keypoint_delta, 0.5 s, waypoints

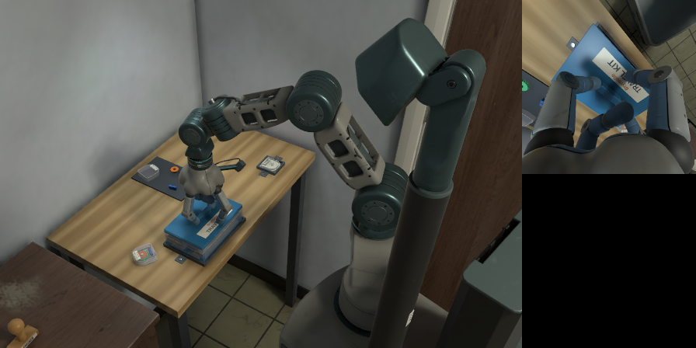R -143 965 981, -1 100 0, -53 -1 -85, 46, tips 0 -32 158, 49 0 157, 0 34 159, 24 0 99. Base. Camera 1827, 0 65 76, 100 0 0

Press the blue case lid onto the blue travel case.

R500516500492500487508500513t500505499i499500499m500496499r500500500 B500500500
